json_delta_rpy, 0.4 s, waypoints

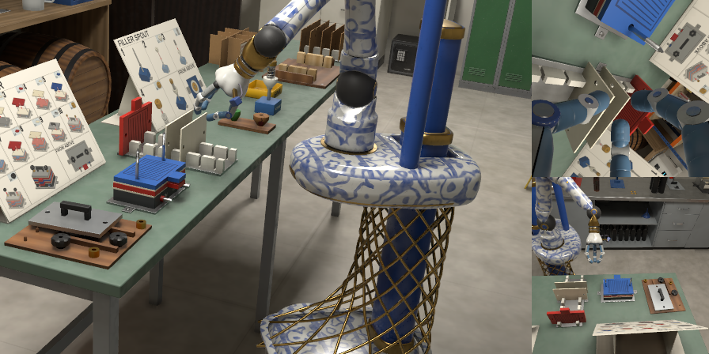R 490 108 1049, 52 -32 -79, 69 -37 61, 23, tips 0 -20 146, 17 10 146, -17 10 146. Base. Camera 775 1931 1635, -23 -90 -38, -97 21 8

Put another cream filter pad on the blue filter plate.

{"arm": {"position": {"x": 15.0, "y": -88.4, "z": -20.3}, "rotation": {"roll": 14.2, "pitch": 21.5, "yaw": 1.6}, "index": {"index_x": -0.8, "index_y": 0.8, "index_z": -0.1}, "middle": {"middle_x": 0.4, "middle_y": 0.5, "middle_z": 0.2}}}
